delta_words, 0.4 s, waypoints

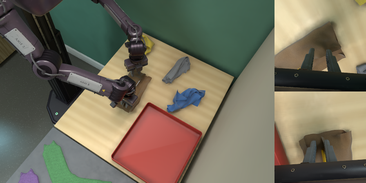R -40 1124 547, -6 100 4, -83 -8 56, 19. L 15 1095 718, 0 100 0, 91 0 41, 27. Base. Camera 1957, 2 88 48, 100 -2 0

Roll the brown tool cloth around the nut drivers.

R up 18 near 1 tipaway 0 open 3 L right 22 up 4 away 4 cw 20 open 4 B500500500
